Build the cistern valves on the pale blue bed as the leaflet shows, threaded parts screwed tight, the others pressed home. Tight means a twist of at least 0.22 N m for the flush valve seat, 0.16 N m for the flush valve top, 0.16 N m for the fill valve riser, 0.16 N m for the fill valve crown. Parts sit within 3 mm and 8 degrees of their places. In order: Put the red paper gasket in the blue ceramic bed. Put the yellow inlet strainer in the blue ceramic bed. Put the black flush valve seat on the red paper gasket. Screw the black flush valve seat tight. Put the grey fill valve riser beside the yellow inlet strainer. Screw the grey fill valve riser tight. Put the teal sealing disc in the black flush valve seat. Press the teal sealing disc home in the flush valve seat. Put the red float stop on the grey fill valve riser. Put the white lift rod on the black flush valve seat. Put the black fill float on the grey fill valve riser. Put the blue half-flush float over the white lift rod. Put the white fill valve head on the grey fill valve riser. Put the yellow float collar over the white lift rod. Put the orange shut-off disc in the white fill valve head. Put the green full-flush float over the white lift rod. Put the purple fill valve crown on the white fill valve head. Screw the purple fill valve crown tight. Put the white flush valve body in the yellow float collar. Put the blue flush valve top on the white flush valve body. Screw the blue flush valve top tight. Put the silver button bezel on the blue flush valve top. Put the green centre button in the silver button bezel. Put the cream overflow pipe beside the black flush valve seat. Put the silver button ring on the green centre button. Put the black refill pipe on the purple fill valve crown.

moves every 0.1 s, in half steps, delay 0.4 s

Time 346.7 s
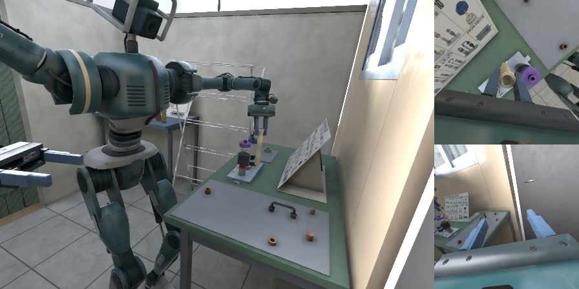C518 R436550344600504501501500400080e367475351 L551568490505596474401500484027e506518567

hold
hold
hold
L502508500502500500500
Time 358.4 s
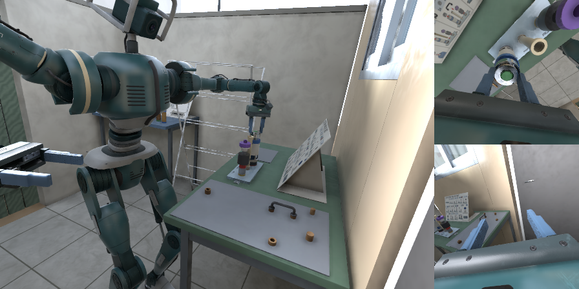C518 R436550344600504501501500400080e367475351 L551573519499600501401499484044e498520572

L500498500500500502514
L500496500
hold
hold
L500500500
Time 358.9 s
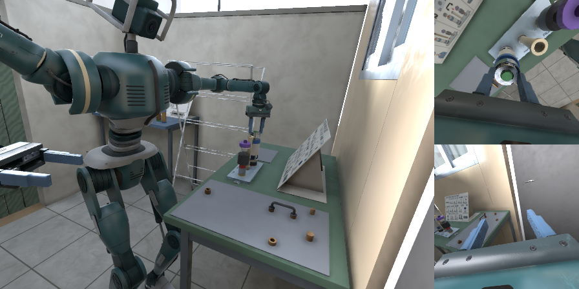C518 R436550344600504501501500400080e367475351 L551573519499600501401500484044e498520572

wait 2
L501476494500498500500
L502456482500494500472
L507464448500486500500
L511486417500478500500
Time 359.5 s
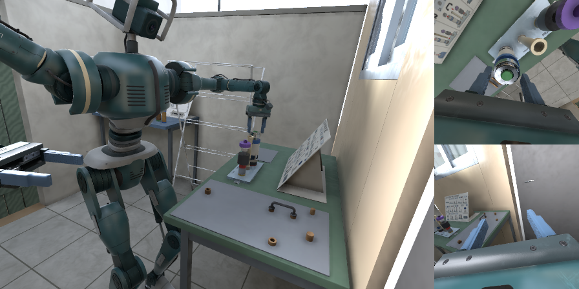C518 R436550344600504501501500400080e367475351 L551573519499600501401499484058e498520572

L515506399500472500500
L516518395500472500500
L516530397500472500500
L515536401500472500500
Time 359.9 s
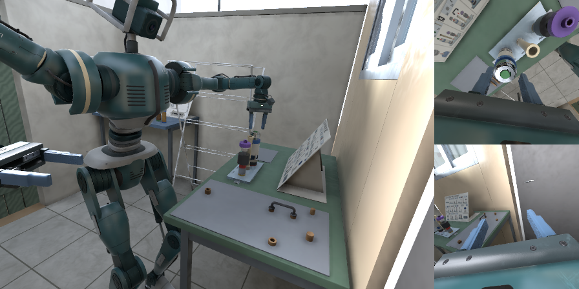C518 R436550344600504501501500400080e367475351 L551567515499600501402499479048e502519570

L515540401498472500500e558488426
L515540401498472500500
L515538401498472500500
L515540401498472500500
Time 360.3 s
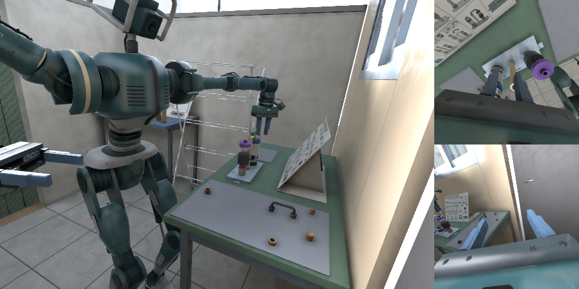C518 R436550344600504501501500400080e367475351 L555570493499600502408500460030e517516557

L515538401498472500500
L515538401498472500500
L515540401500474500500
L517540401500474500500
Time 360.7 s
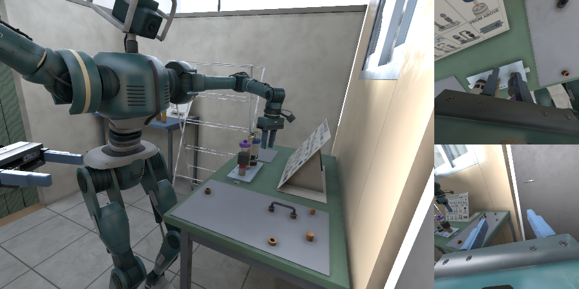C518 R436550344600504501501500400080e367475351 L558578473499600501418500443030e529515541

L516540403498472500500
L514540403498472500500e507518401
L515538401498472500500
L516538403498474500500
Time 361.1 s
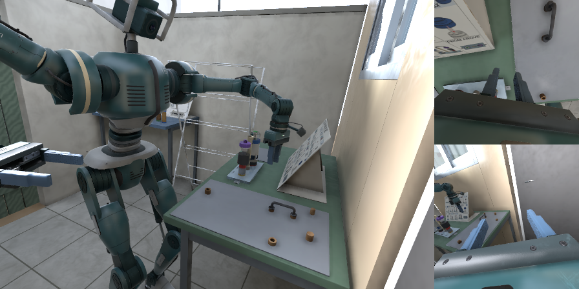C518 R436550344600504501501500400080e367475351 L561587452499600501431500427030e537518521

L513534419500478500500
L511526437500482498500
L507512465498490498500
L504504489
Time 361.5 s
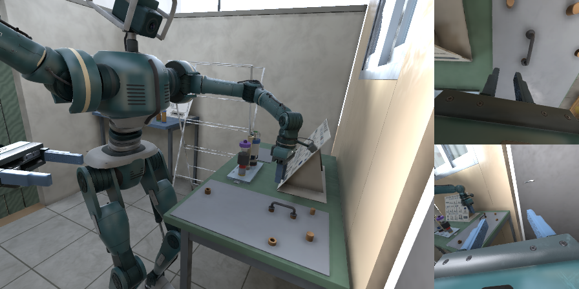C518 R436550344600504501501500400080e367475351 L565595431499600500447500415030e539522499

hold
hold
L500512500
L498526500
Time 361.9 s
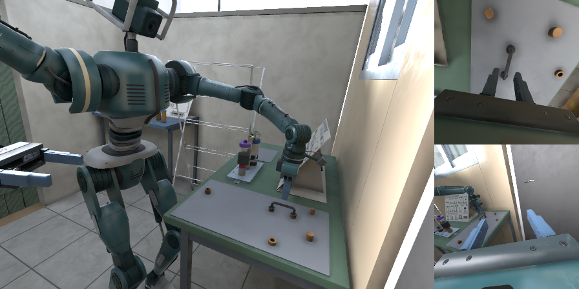C518 R436550343600504501501500400080e367475351 L567600418500600500458500409030e536527484

L498536502
L500538502
L500532500
L500522498500500500470
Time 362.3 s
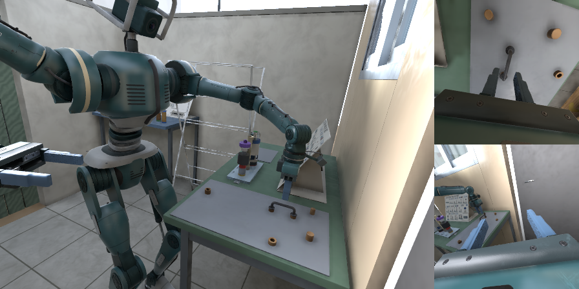C518 R436550344600504501501500400080e367475351 L567601418500600500458500409030e536527484

L498514500
L498508500
hold
hold
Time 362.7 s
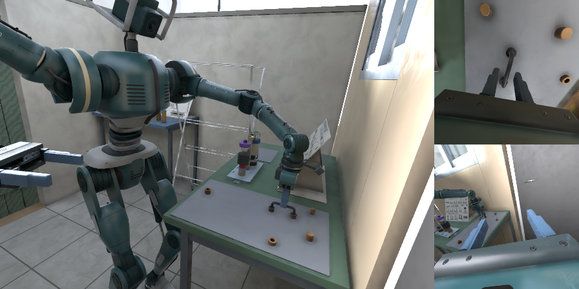C518 R436550344600504501501500400080e367475351 L567608418500600500458500409030e535531483

hold
hold
hold
hold
